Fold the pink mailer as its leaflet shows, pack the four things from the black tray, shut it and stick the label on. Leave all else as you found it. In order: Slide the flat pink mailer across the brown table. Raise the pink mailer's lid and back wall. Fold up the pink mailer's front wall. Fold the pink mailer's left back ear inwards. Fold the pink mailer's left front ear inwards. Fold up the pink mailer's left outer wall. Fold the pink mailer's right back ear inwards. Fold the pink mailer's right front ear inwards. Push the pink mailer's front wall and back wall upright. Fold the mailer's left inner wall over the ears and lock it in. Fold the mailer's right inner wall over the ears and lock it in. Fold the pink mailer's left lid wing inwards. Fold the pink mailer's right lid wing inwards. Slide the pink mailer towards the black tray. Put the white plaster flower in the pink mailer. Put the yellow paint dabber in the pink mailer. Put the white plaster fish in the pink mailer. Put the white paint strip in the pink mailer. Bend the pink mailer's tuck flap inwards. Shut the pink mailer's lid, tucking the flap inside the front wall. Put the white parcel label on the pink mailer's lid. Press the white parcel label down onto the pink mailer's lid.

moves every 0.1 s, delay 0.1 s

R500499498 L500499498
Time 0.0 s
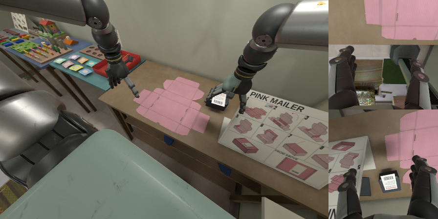C552 R566593331500600499416500554126t500425645i523574647m500574647r477574647e593502262 L451590353500600501584500445126t500576645i523426647m500426647r477426647e399492303 E533552

R500498498 L500497498
R500494499e499495501 L500494499e501495502
R500488499e499490502 L500488499e502489503
R500483498e499485502 L501483498e501483503
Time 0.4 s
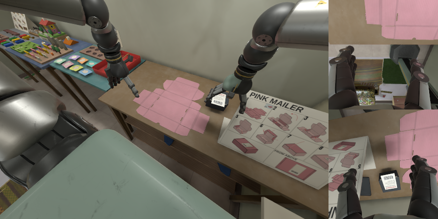C552 R566593331500600499416500554126t500425645i523574647m500574647r477574647e593502261 L451590353500600501584500445126t500576645i523426647m500426647r477426647e399493303 E533552

R500479498e499481501 L501479498e502480502
R501475498e498478500 L500474498e502478500
R501474498e498479500 L500474498e502478499
R500476499e498480501 L500476499e502479501
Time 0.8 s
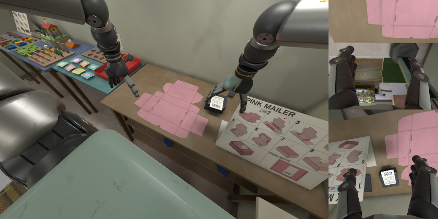C552 R566592331500600499416500554126t500425645i523574647m500574647r477574647e593502261 L451588353500600501584500445126t500576645i523426647m500426647r477426647e399493303 E533552

R500479499e499481502 L500479499e501480502
R500480499e499481502 L500480499e501480502
R500481499e499481502 L500480499e501480503
R501480498e499481502 L500479498e501480503
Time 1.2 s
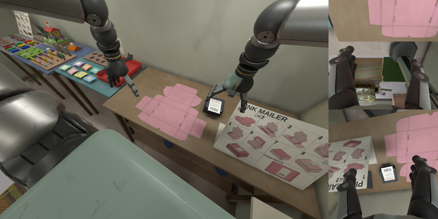C552 R566591331500600499416500554126t500425645i523574647m500574647r477574647e592502261 L451588353500600501584500445126t500576645i523426647m500426647r477426647e399493302 E533552

R501479498e499480501 L501478498e501479502
R500478498e499480501 L501478498e502479501
R500479498e499481502 L500479498e502480502
R500479498e499481502 L500479498e501480502
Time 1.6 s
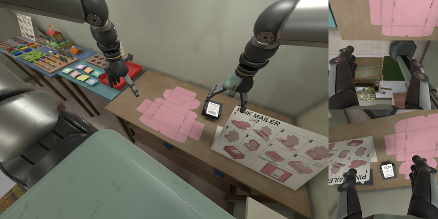C552 R566591331500600499416500554126t500425645i523574647m500574647r477574647e592502261 L451588353500600501584500445126t500576645i523426647m500426647r477426647e399493302 E533552

R500480498e499481502 L500479499e501480502
R500479498e499481501 L500479499e501480502
R501480499e499481502 L500480498e501480502
R501480499e499481502 L500480498e501480503
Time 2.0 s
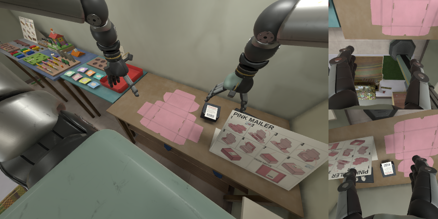C552 R566591331500600499416500554126t500425645i523574647m500574647r477574647e593502261 L451588353500600501584500445126t500576645i523426647m500426647r477426647e399493302 E533552

R500479498e499480502 L501479498e501479502
R500479498e499480501 L501478498e502479502
R500479498e499481501 L500479498e502480502
R500483498e500483502 L500482498e501482503
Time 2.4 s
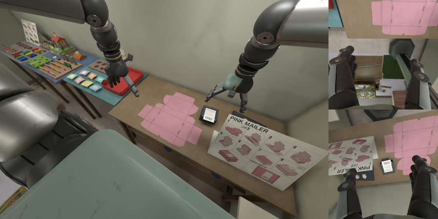C552 R566592331500600499416500554126t500425645i523574647m500574647r477574647e592502261 L451588353500600501584500445126t500576645i523426647m500426647r477426647e399493302 E533552

R500488498e500486503 L500487499e501484505
R501493498e500492503 L500493499e501491505
hold
hold
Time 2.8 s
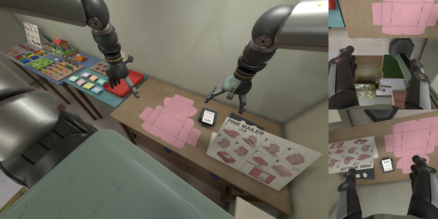C552 R566594331500600499416500554126t500425645i523574647m500574647r477574647e593502262 L451590353500600501584500445126t500576645i523426647m500426647r477426647e399493304 E533552

hold
R500498498
hold
B500502500
B501507501
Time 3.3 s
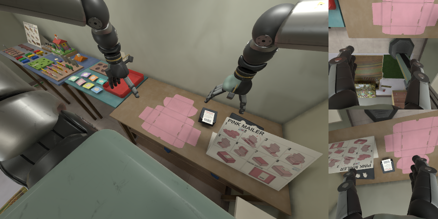C552 R566594331500600499416500554126t500425645i523574647m500574647r477574647e593502262 L451590353500600501584500445126t500576645i523426647m500426647r477426647e399492303 E533552

B502515502
B502523503
B503531503
B504538504
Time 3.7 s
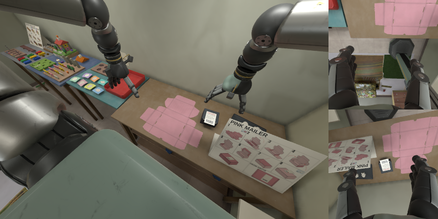C552 R566594331499600499416500554126t500425645i523574647m500574647r477574647e590502264 L451590354500600501584500445126t500576645i523426647m500426647r477426647e396492305 E533552

B504544505
B504549506
B505553506
B505556506
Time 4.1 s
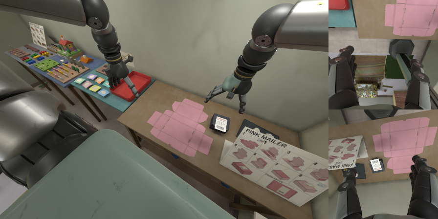C552 R566594331500600499416500554126t500425645i523574647m500574647r477574647e590502264 L451590354500600501584500445126t500576645i523426647m500426647r477426647e396492305 E533552

B505558506
L500499498 B505560507
B506559507
B506559507
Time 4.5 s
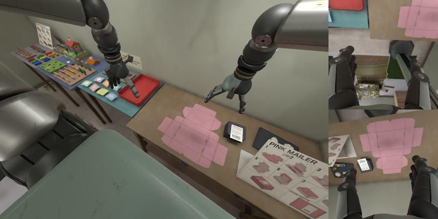C552 R566593331500600499416500554126t500425645i523574647m500574647r477574647e593502262 L451590353500600501584500445126t500576645i523426647m500426647r477426647e398492303 E533552

B505556506
B505553506
B505547505
B504542505
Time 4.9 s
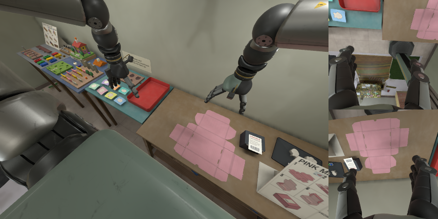C552 R567594330500600499416500554126t500425645i523574647m500574647r477574647e594502261 L451590353501600500584500445126t500576645i523426647m500426647r477426647e399492303 E533552

B503537504
B503530503
B502523503
B501515502
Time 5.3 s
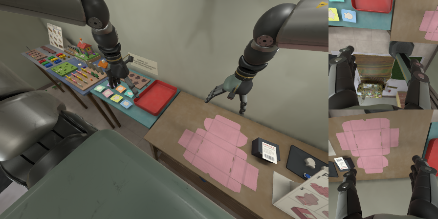C552 R567593330500600499416500554126t500425645i523574647m500574647r477574647e594502261 L452590353501600501584500445126t500576645i523426647m500426647r477426647e399492303 E533552

B501507501
hold
hold
hold
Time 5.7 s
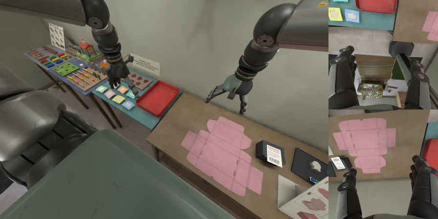C552 R567593330500600499416500554126t500425645i523574647m500574647r477574647e594502261 L452590353501600501584500445126t500576645i523426647m500426647r477426647e400492303 E533552

hold
hold
E496502
R501499498 E476509
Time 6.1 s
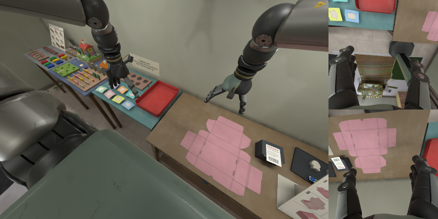C552 R566593331500600499416500554126t500425645i523574647m500574647r477574647e593502262 L451590353500600501584500445126t500576645i523426647m500426647r477426647e398492303 E533552

E446520
E415531
E397537
E399536
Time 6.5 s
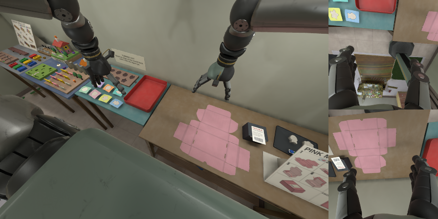C556 R547592343500600499407500538126t500425645i523574647m500574647r477574647e586500279 L429589343500600501592500462126t500576645i523426647m500426647r477426647e387491284 E523556

E421528
hold
hold
hold
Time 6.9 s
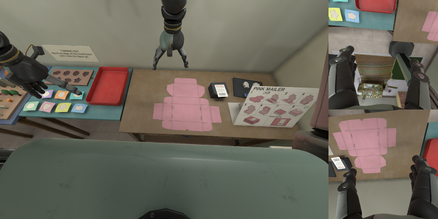C564 R504590355500600499400500502126t500425645i523574647m500574647r477574647e563498310 L393587313500600501600500498126t500576645i523426647m500426647r477426647e375489242 E501564

hold
hold
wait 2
E499495
E499475
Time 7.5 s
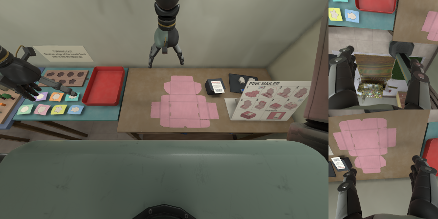C564 R501590355500600499400500499126t500425645i523574647m500574647r477574647e561498311 L392586310500600501600500500126t500576645i523426647m500426647r477426647e375489239 E500564

E500446
E500423
E500419
E500438
